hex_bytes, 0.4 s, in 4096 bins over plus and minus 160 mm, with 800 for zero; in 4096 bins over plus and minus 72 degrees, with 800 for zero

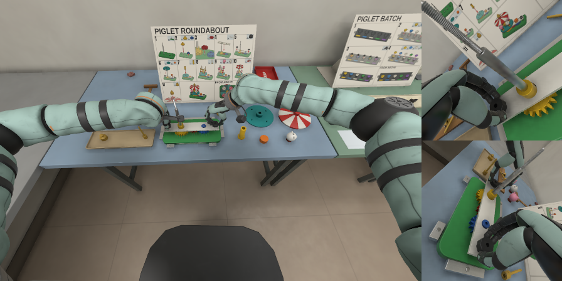R 18 460 379, 1 100 -1, -95 1 32, 21, tips 12 23 104, 20 57 105, 5 57 105. L -172 459 372, 0 100 -1, 21 -1 -98, 20, tips 13 -23 105, 20 -55 105, 6 -56 105. Base. Head 1 46. Camera 517, 0 84 54, 100 0 0

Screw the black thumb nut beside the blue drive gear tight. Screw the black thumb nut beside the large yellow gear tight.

8178087F67FA803CE4EE87FF8197F57FA7D47EF8027E97F57FA80D80E7EF7F9CEBF177FD7F37FA7FD80E8047F3812802800800800800800
